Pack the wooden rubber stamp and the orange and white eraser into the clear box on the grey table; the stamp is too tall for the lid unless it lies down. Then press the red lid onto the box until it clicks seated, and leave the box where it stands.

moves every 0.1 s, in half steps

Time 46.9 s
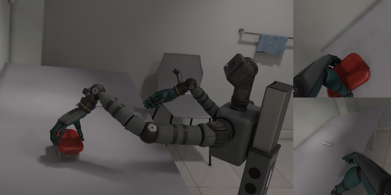C520 R537678716442557442445526579096t515488623i521606624m504606625r487607622l472604602e629688734 L451680597505600492593498537094t515510624i521401625m504401625r488400622l473409608e529655583

hold
L502506501
L502512501
L503516499
L503520499
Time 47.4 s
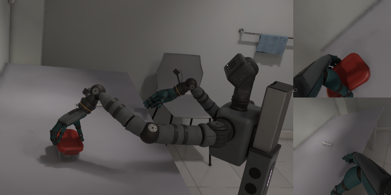C520 R537678716442557441445526579096t515488623i521606624m504606625r487607622l472604602e629688734 L451680597504600492593499536094t515510624i521401625m504401625r488400622l473409608e529656583

L503522499
L503522499
hold
hold
L503514499
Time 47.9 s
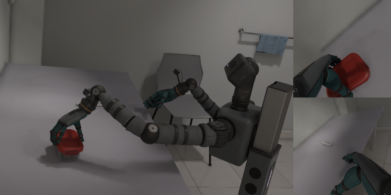C520 R537678716442557441445526579096t515488623i521606624m504606625r487607622l472604602e629688734 L451681597504600492593499536094t515510624i521401624m504401625r487400622l473409608e529656583

L503504499
L503498499
L503492499
L503488499
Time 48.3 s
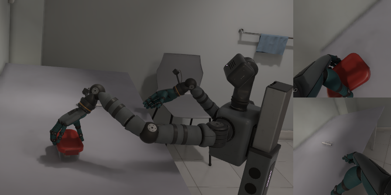C520 R536678716442557441445526579096t515488623i521606624m504606625r487607622l472604602e629688734 L451680597505599492593498537094t515510624i521401625m504401625r487400622l473409608e529655584

L504488500t500457502i500526501
L504490500
hold
hold
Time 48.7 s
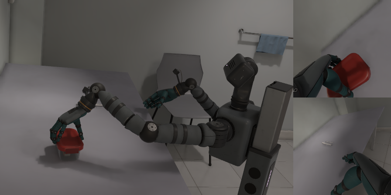C520 R537678716442557442445526579096t515488623i521606624m504606625r487607622l472604602e629688734 L451679597505599491593498537094t516509624i521401625m504401625r488400622l473409608e529655584

L504498502
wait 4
L504496500
Lt498458502i499526501m500516500
L504496500
hold
hold
L508500506
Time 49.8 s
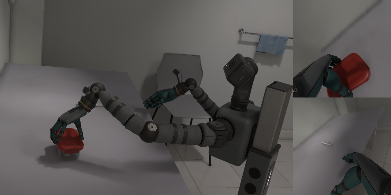C520 R537678716442557441445526579096t515488623i521606624m504606625r487607622l472604602e629688734 L451679597505599491593498537094t515509624i521401625m504401625r488400622l473409608e529655584

L511502510
L510504507
L507504504
L504504502
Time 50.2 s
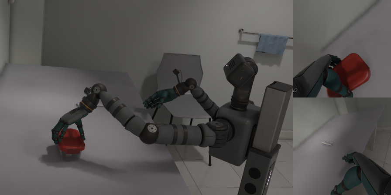C520 R537678716442557441445526579096t515488623i521606624m504606625r487607622l472604602e629688734 L452680598505599491593499537094t515509624i521401625m504401625r488400622l473409608e529656583

L504502500
L504500500
hold
hold
Lt500479503i500513501m500508500r500502500
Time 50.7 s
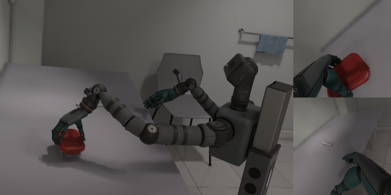C520 R537678716442557442445526579096t515488623i521606624m504606625r487607622l472604602e629688734 L452680599505599491593498537094t515510624i521401625m504401625r488400622l473409608e529656583

Lt500499500i500500501m500501500r500500501
L504500502t500501500i500499500m500499500r500499500l500499500
Lt500501499i500499500m500498500r500498500l500498499
L503500499t500501499i500499500m500498500r500498500l500497499
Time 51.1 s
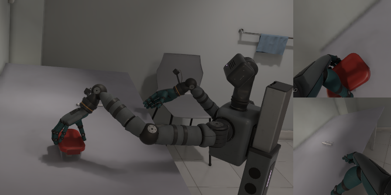C520 R537678716442557441445526579096t515488623i521606624m504606625r487607622l472604602e629688734 L452680599505599491593499537096t515512623i521399624m504399625r487398622l473409608e529656583

Lt500501498i500498500m500497500r500497500l500497499
Lt500508495i500492498m500491498r500492498l500492497
Lt500507496i500491497l500492496
Lt500504499i500494498r500495498l499487492
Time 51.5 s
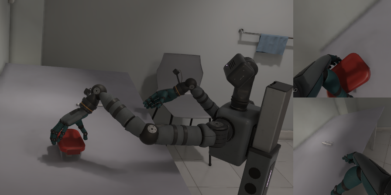C520 R537678716442557441445526579096t515488623i521606624m504606625r487607622l472604602e629688734 L452681598505599491593498537096t515519618i521390622m504390623r487391620l473402605e529656583

Lt500499501i500499499r500498499
Lt500497502l498491494
L504498502l499494496
L504492502l499496497
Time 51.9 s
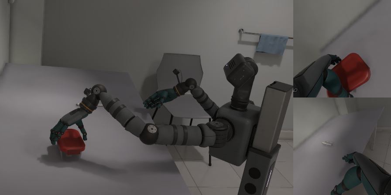C520 R537678716442557441445526579096t515488623i521606624m504606625r487607622l472604602e629688734 L452680599505599491593498537096t515516621i521391622m504390623r487389620l472393601e529656583

L504478502l499496498
L509462500e497476510
L519446503l500499499e499470506
L537436508
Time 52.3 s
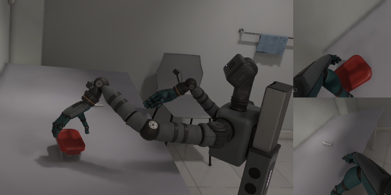C520 R537678716442557441445526579096t515488623i521606624m504606625r487607622l472604602e629688734 L455671599505599491593499537096t515516621i521390622m504389623r487389620l472391599e529652584

L558434515
L571438515
L576440515
L565448514e506476489
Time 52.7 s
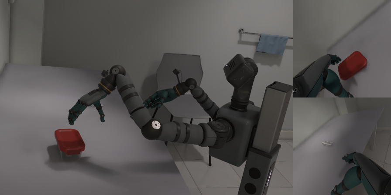C520 R537678716442557441445526579096t515488623i521606624m504606625r487607622l472604602e629688734 L469658602504600491593499537096t515516621i521390622m504389623r487389620l472392599e531650580

L546462511e510464485
L529478506e508468489
Le504484497
hold
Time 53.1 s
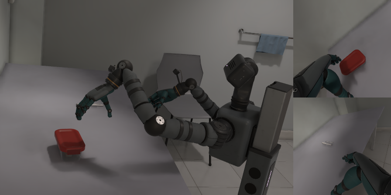C520 R537678716442557441445526579096t515488623i521606624m504606625r487607622l472604602e629688734 L474654603505599491593499537096t515516621i521390622m504389623r487389619l472392599e533644576

hold
hold
L504498500
hold
hold
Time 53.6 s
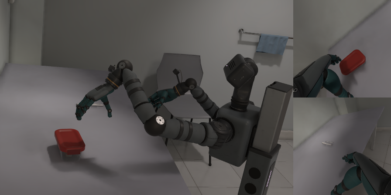C520 R537678716442557441445526579096t515488623i521606624m504606625r487607622l472604602e629688734 L474654603505599491593498537096t515516621i521390622m504389623r487389620l472392599e533644576

hold
hold
hold
hold
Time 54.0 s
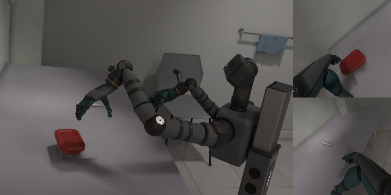C520 R537678716442557441445526579096t515488623i521606624m504606625r487607622l472604602e629688734 L474654603505599491593498537096t515516621i521390622m504389623r487389619l472392599e533644576

hold
hold
hold
hold
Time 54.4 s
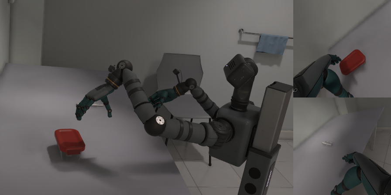C520 R537678716442557441445526579096t515488623i521606624m504606625r487607622l472604602e629688734 L474654603505599491593498537096t515516621i521390622m504389623r487389619l472392599e533644576

done
